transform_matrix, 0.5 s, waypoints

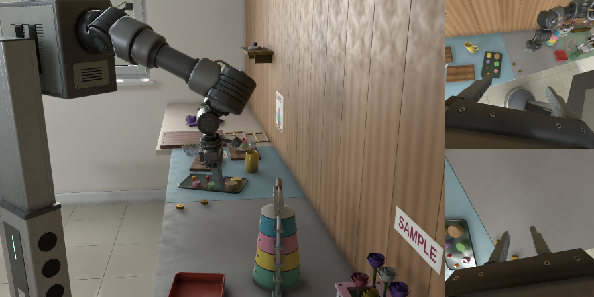R 332 -406 133, 14 -6 -99, -82 -57 -8, 42. L 323 -10 532, 11 -61 -78, -96 -27 8, 110. Base. Camera -706 -1345 659, 72 64 -28, 66 -75 -2
right matrix: 0.561 -0.816 0.143 0.332 -0.817 -0.573 -0.065 -0.406 0.135 -0.080 -0.988 0.133; gripper: 0.042
left matrix: 0.261 -0.960 0.105 0.323 -0.743 -0.270 -0.613 -0.010 0.616 0.082 -0.783 0.532; gripper: 0.110
base: 0.000 0.000 0.000

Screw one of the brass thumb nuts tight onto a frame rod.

right matrix: 0.937 -0.348 0.003 0.389 -0.348 -0.937 -0.002 -0.282 0.003 0.001 -1.000 0.059
left matrix: 0.261 -0.960 0.105 0.323 -0.743 -0.269 -0.613 -0.009 0.617 0.082 -0.783 0.532
